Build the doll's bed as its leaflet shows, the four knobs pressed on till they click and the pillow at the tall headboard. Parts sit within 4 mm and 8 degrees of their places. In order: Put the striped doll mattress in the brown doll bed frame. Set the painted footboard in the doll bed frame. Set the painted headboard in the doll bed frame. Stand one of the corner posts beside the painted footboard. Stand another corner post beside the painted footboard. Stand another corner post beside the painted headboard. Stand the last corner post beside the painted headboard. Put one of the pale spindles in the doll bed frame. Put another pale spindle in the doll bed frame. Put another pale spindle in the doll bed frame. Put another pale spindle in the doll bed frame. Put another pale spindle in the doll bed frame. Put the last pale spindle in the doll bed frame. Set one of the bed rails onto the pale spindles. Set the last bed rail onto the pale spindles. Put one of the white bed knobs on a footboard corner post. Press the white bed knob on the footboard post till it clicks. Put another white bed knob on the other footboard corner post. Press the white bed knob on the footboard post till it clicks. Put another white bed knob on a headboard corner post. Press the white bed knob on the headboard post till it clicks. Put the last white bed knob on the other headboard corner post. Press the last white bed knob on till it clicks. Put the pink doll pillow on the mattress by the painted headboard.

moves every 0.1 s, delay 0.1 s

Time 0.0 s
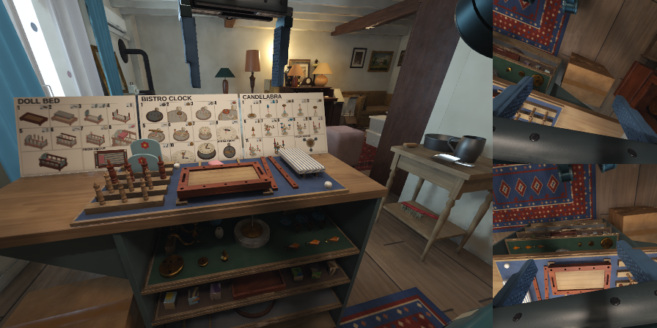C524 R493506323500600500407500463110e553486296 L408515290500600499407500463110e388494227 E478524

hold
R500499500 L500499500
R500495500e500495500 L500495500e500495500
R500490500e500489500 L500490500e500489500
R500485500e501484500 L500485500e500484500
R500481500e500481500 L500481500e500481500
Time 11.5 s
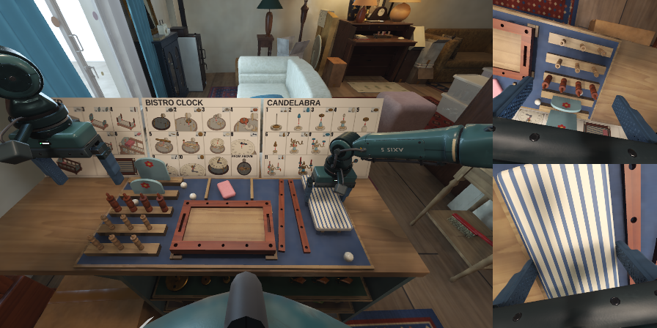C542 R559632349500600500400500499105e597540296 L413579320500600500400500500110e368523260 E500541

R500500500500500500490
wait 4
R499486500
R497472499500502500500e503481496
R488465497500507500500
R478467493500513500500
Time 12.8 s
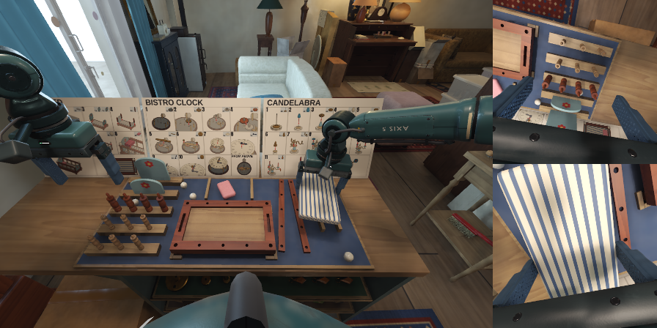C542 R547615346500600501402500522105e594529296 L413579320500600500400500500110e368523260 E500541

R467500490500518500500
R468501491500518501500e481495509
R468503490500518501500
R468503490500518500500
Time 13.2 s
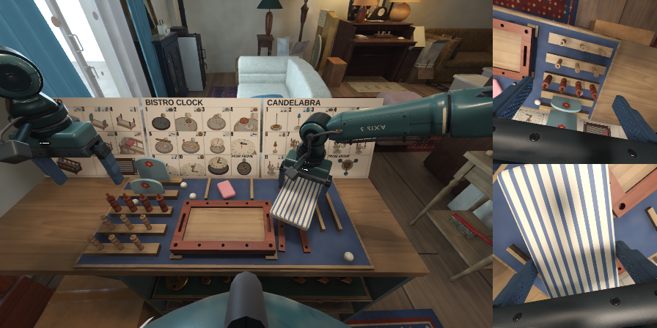C542 R532615341500600500414500551105e584527301 L413579320500600500400500500110e368523260 E500541

R468503491500518500500
R468503491500518500500
R468504490500519501500
R468503490500519501500
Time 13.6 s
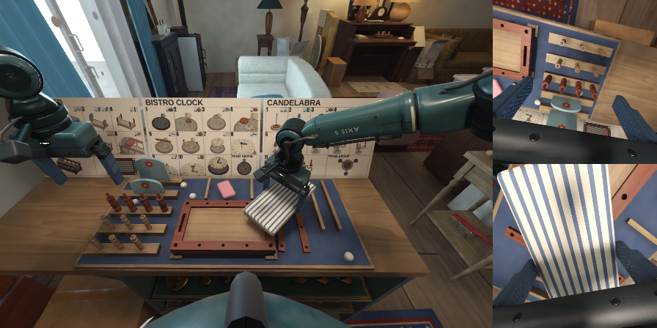C542 R518617337501600500431500573105e574527305 L413579320500600500400500500110e368523260 E500541

R467503490500518500500e473498506
R467503491500518500500e469498506
R468503491500518500500
R468503491500518500500
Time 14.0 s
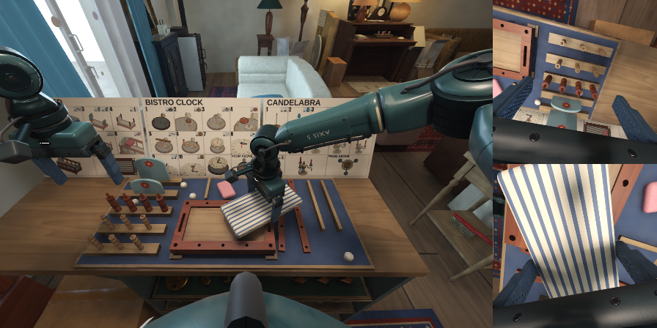C542 R505618333500600500451500587105e565526307 L413579320500600500400500500110e368523260 E500541

R468503489500518501500
R468503490500518501500
R468503490500518500500
R470504491500518500500
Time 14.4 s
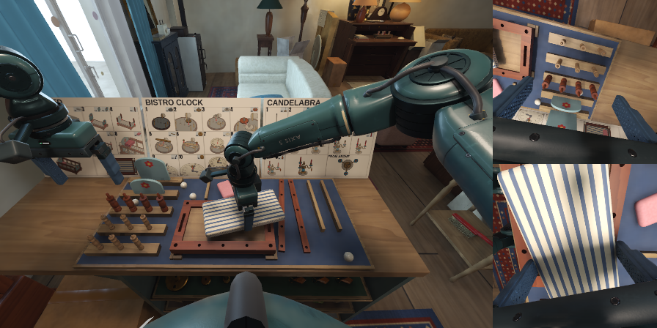C542 R490620329500600500480500598105e550528309 L413579320500600500400500500110e368523260 E500541

R476507492500514500500
R483508495500509500500
R492505498501505500500
hold
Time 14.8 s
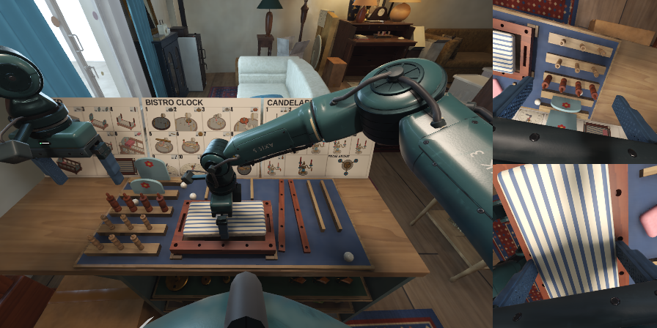C542 R481623326500600499498501600105e543530308 L413579320500600500400500500110e368523260 E500541

R500500500
hold
hold
R501501501
R502503501
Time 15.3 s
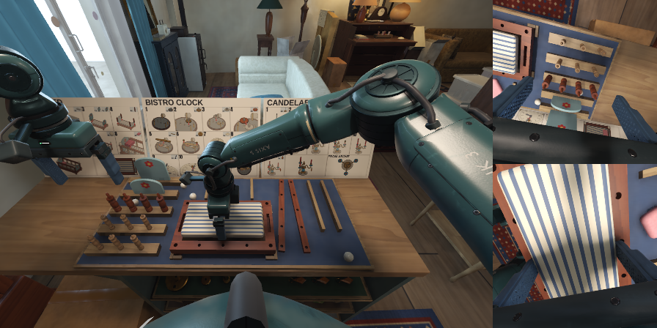C542 R480623326500600500499500600105e542530308 L413579320500600500400500500110e368523260 E500541

R501504501
R500504500
R500504500
R500504500
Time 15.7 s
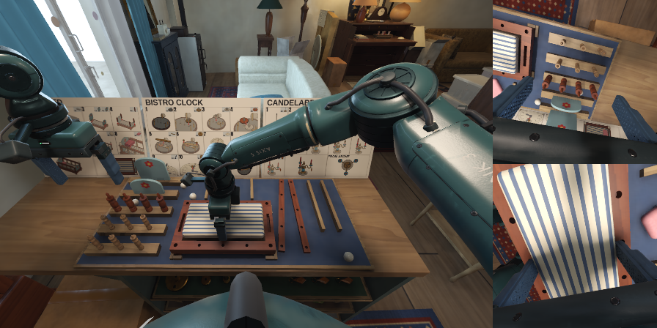C542 R480625326500600500499500600105e542531308 L413579320500600500400500500110e368523260 E500541

R500504500
R500504500
R500504500
R500504500
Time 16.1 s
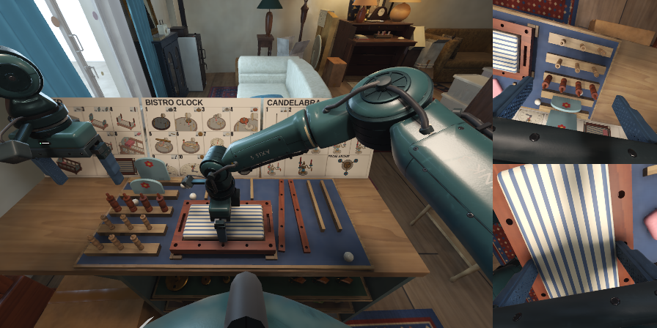C542 R480626326500600500499500600105e542532309 L413579320500600500400500500110e368523260 E500541

hold
hold
R500500500
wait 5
R500500500500500500510
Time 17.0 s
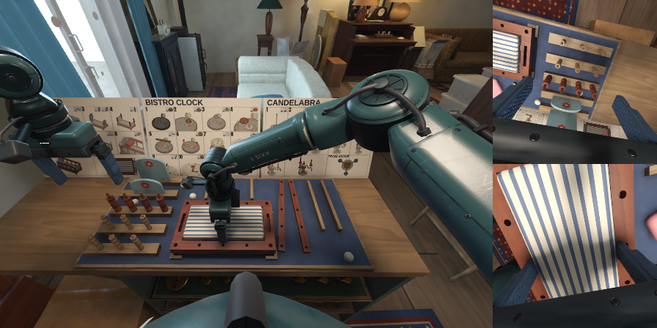C542 R480627326500600500499500600105e542533309 L413579320500600500400500500110e368523260 E500541

hold
hold
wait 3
R503487500500499500500 L500501504500505500460
R507475499500497500500 L499503509500510500460
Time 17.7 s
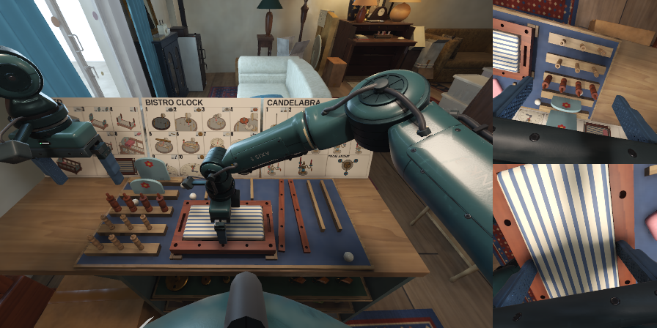C542 R481627326500600500499500600110e543531309 L413579320500600500400500501110e368523260 E500541

R518469499500492500500 L499504513500515500460
R530471498500486500500 L499505516500518500460
R537476498500483500500 L499506516500519500460
R539481498499482500500 L499505517500519500460
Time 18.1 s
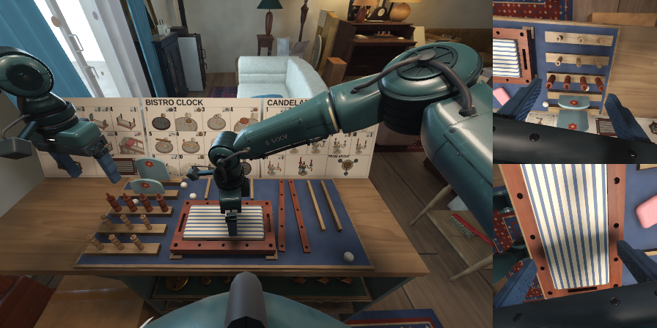C542 R490614325500600501484499599110e556522307 L412581326500600500403500524079e370523265 E500541

R539483498499482499500 L498505517501519500460
R539483498500482499500 L498506517501519500465
R539483497500482500500e537488487 L498505516500519500500e507497511
R540483497499482500500e537489485 L498505516500519501500e508496512
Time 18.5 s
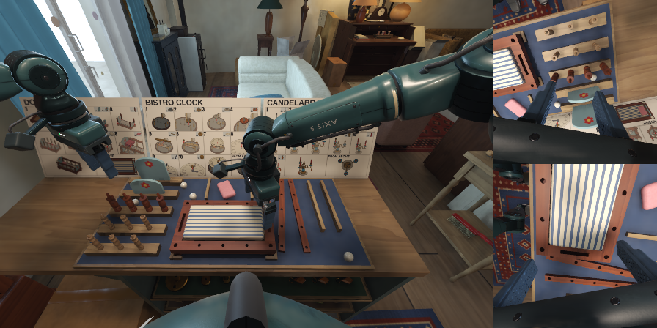C542 R505608324500600500461500592110e569519304 L412583333501600500412501548047e372523269 E500541

R540484498499482499500 L499505516500519501500
R539484498500482499500 L499506517500519500500
R539483498500483500500 L498506517500519500500
R539483498500483500500 L498505516501519500500
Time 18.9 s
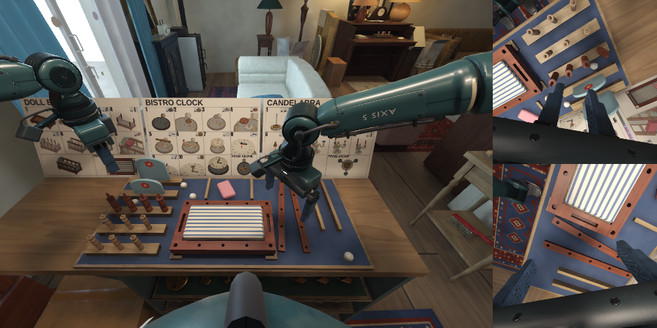C542 R522600323500600500437500578110e585515297 L411585340500600499429501571030e375523274 E500541

R539483497499482499500 L499505516501519500500
R539483497499482499500e530498475 L498505517500519500500
R539483498500482499500 L498506517500519500500
R539484497500482500500 L498506517501519500500
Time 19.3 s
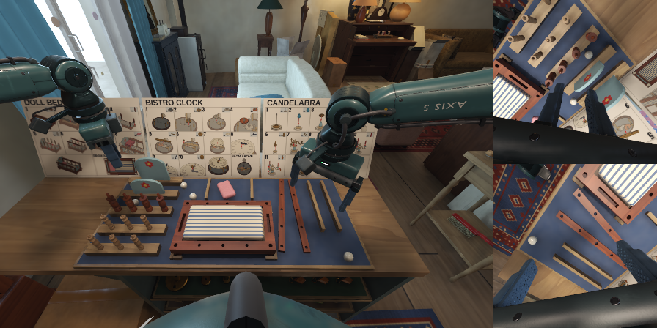C542 R539593322500600500419500559110e601515286 L410588347500600499453501588030e379524280 E500541

R539483497500482500500 L498507516501519500500e510500512
R539483498499482499500 L498508516500519501500e511501512
R539483498499482499500 L499513517500519501500
R539484497500482500500 L499521516500518500500
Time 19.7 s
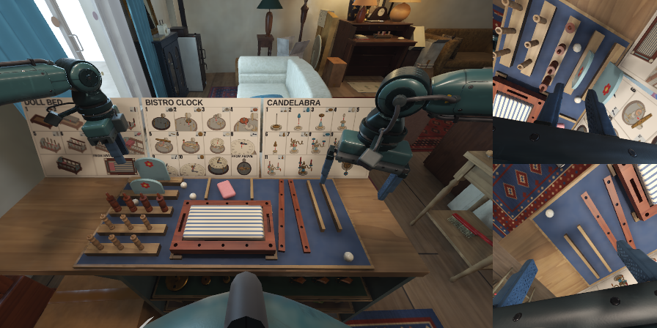C542 R556585321500600500406500534110e613517274 L409591354500600499480501598030e383525285 E500541

R539484497500482500500 L499535511501513500500
R537486497500483499500e514508477 L499546506501507500500
R529493499500487499500e509505483 L499543503500503500500
R519501499499491499500 L500532501500501500500
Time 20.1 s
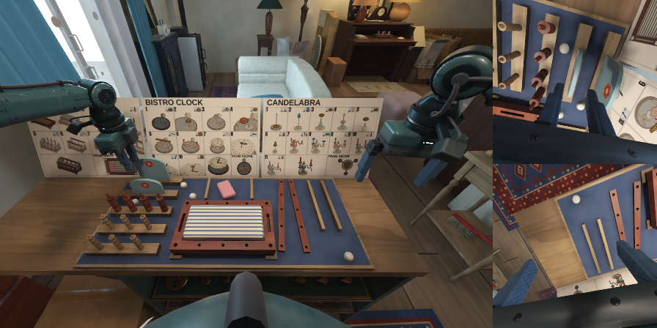C542 R572578320500600501400499508110e621522262 L409605359500600499499501600030e386532290 E500541

R510503500 L500517500
hold
hold
hold
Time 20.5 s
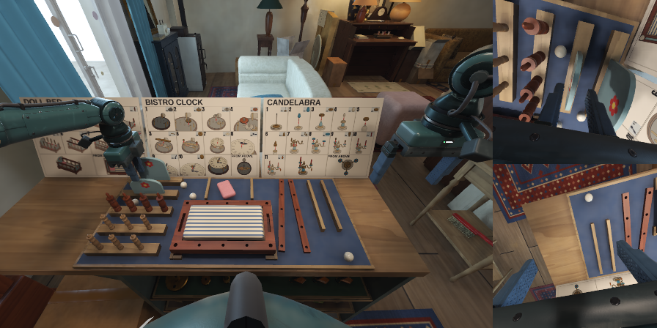C542 R578579320500600500400500500110e622523260 L409613359500600499500501600030e387536291 E500541

L504513500
L508525499e506508506
L506530499e506509505
R500500500 L502526500
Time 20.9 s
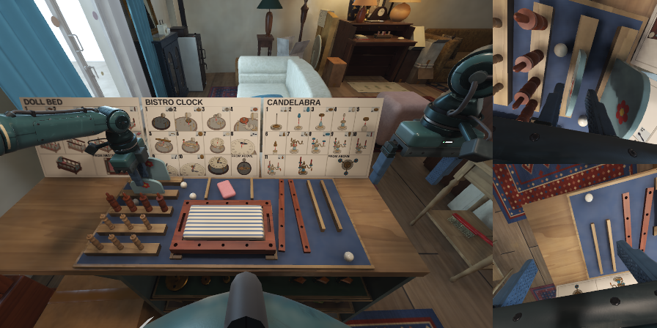C542 R578579320500600500400500501110e622523260 L411620359500600499500501600030e389538292 E500541

L500516500
L500505500
hold
L500500500500500500470
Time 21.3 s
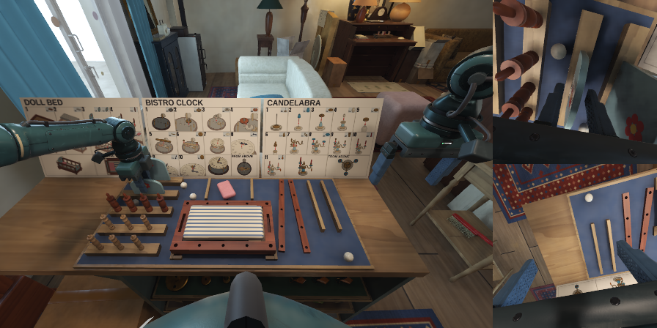C542 R578579320500600500400500501110e622523260 L411626359500600499500501600030e390542294 E500541

L500500500
R500500500
hold
hold
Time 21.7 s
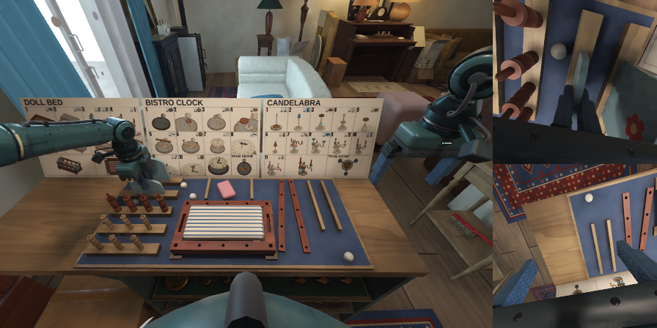C542 R578579320500600500400500501110e622523260 L411626359500600499500501600008e390542294 E500541

hold
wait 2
L500486500
L502471499500499500500
L511459496500495500500
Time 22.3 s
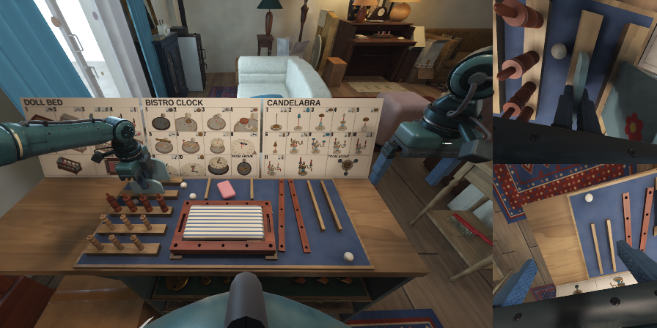C542 R578579320500600500400500501110e622523259 L411624359500600499500501600007e389541293 E500541

L522457493500490500500e499474496
L533462490500486500500e503476499
L540471487500483500500e506480501
L542476486499481500500
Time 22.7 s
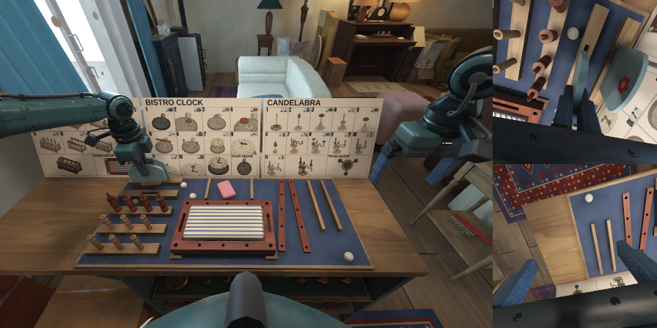C542 R578579320500600500400500501110e622523260 L422605356500600500484500599007e389529292 E500541

L542479486499481500500
L543486486500481499500
L542494486500481499500
L542501486500481500500e519492511
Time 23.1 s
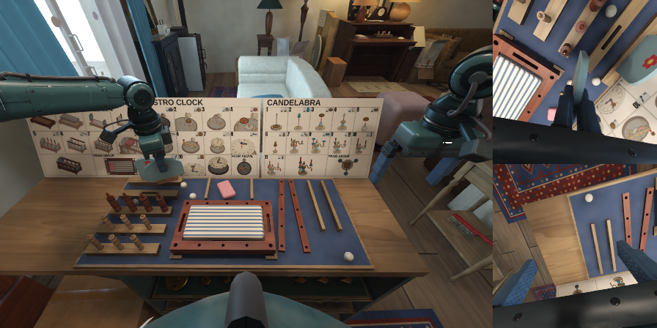C542 R578579320500600500400500501110e622523260 L438598350500600500460500592007e393525293 E500541

L542504487500481500500e522492512
L542505487500481499500e523495512
L542506486499480499500e524497512
L542507486500480500500e526497512
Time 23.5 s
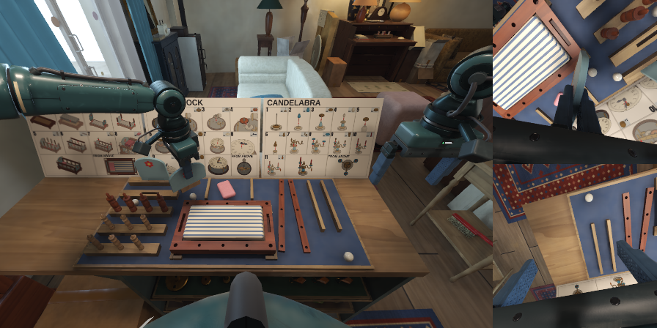C542 R578579320500600500400500501110e622523260 L459599344500600500433500574007e405521299 E500541

L542507486500481500500e528498512
L542507486500481499500e530498511
L542506487500481499500
L542506487500481500500
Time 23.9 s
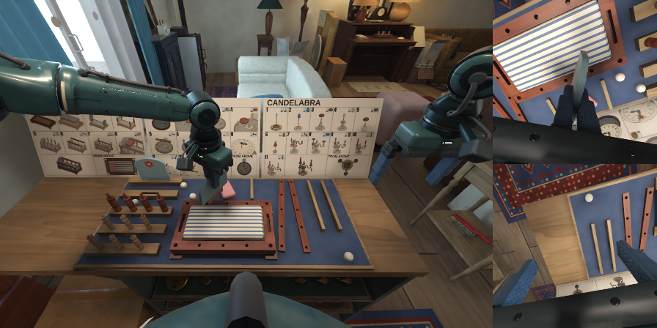C542 R578579320500600500400500501110e622523260 L477603337500600500414500551007e418521304 E500541

L542506486500481500500
L542507486500481499500e535500506
L542507486500481499500e537500504
L542508486500481500500e538503503
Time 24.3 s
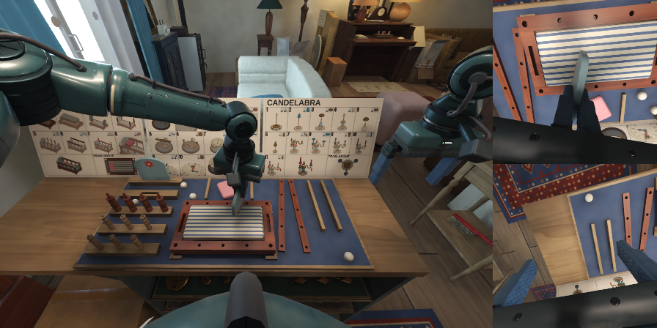C542 R578579320500600500400500501110e622523260 L495606332500600500403500525007e433521307 E500541

L540510487500482500500e536506502
L529515491500487499500e528510502
L517519494500492499500e517510501
L507513498
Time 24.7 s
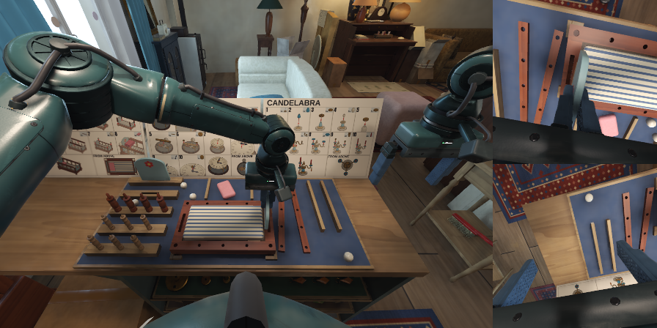C542 R578579320500600500400500501110e622523260 L510611327500600500400500502007e446525308 E500541

hold
hold
L499500499
hold
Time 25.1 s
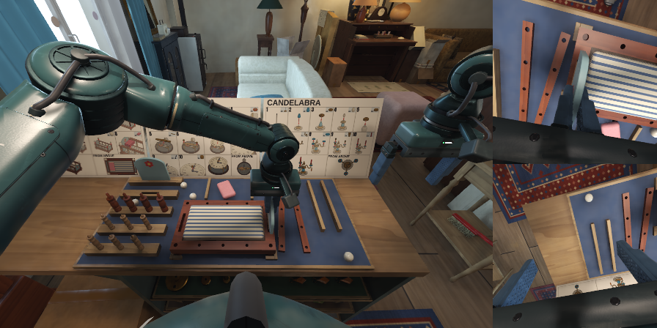C542 R578579320500600500400500501110e622523260 L511613326500600500400500501007e446525308 E500541

hold
L500501500
L499503500
L499504499
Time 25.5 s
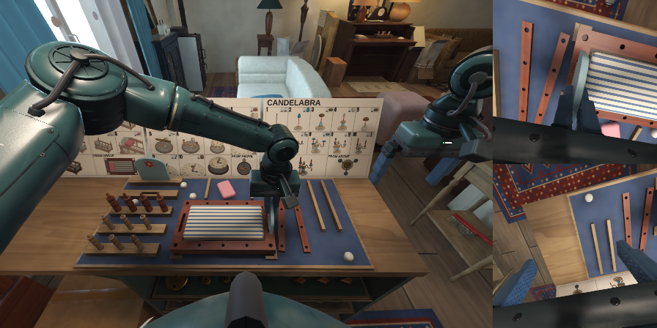C542 R578579320500600500400500501110e622523260 L511614326500600500400500501007e446525308 E500541

L500505499
L500505500
L500505501
L500506500
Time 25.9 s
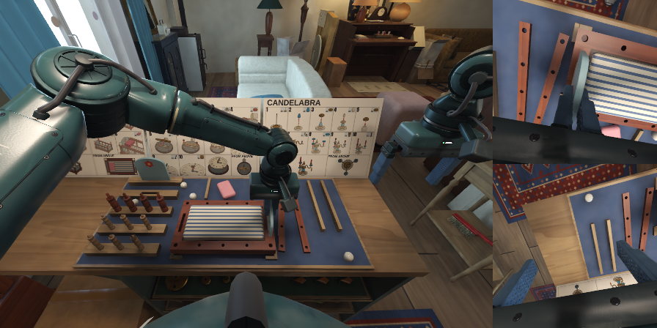C542 R578579320500600500400500501110e622523260 L511616326500600500400500501007e446527308 E500541

L500506500
L500505500
L500505500
L500506500
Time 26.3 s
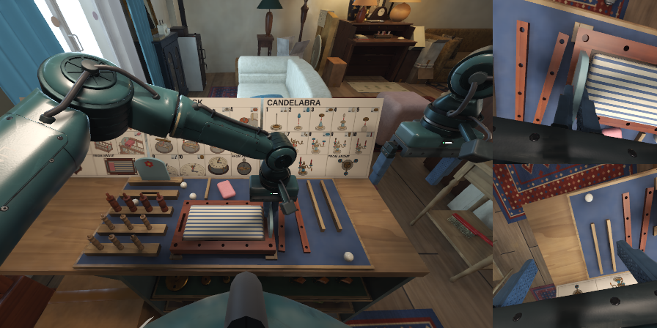C542 R578579320500600500400500501110e622523260 L511618326500600500400500501007e447528308 E500541

L500505500
L500503500
hold
hold
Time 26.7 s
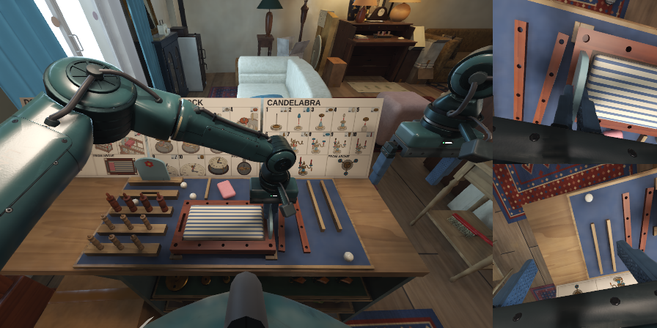C542 R578579320500600500400500501110e622523260 L511620326500600500400500501007e447529309 E500541

L500501500500500501523
hold
hold
hold
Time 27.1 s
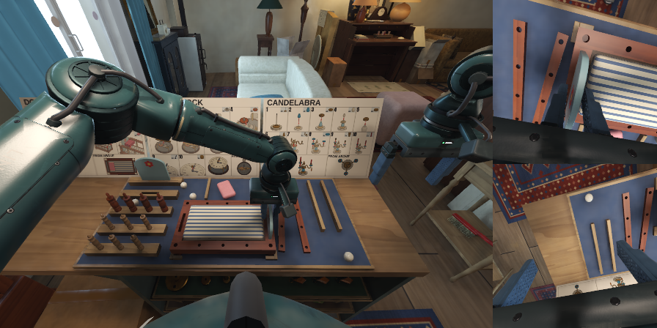C542 R578579320500600500400500501110e622523260 L511620326499600500400499501026e448529308 E500541

hold
hold
L500486500
L498471500
L490462504500504500500e484477496
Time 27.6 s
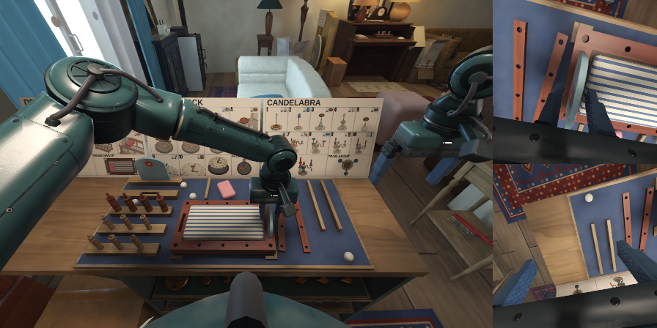C542 R578579320500600500400500501110e622523260 L511618326499600500400499501030e447528308 E500541

L480462510499509500500e477478496
L469474515499514500500e469487497
L461490519500518500500e465497498
L457499521500519500500e464503498
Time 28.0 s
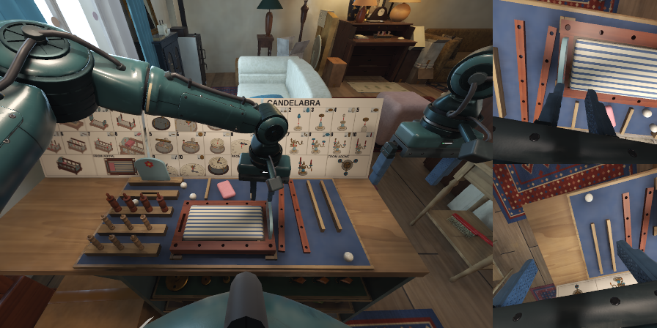C542 R578579320500600500400500501110e622523260 L501603331500600500401500517030e433520307 E500541

L457499521500519500500e465504497
L457499520500519500500e467505496
L457500520500519500500e470505495
L457500521500519501500
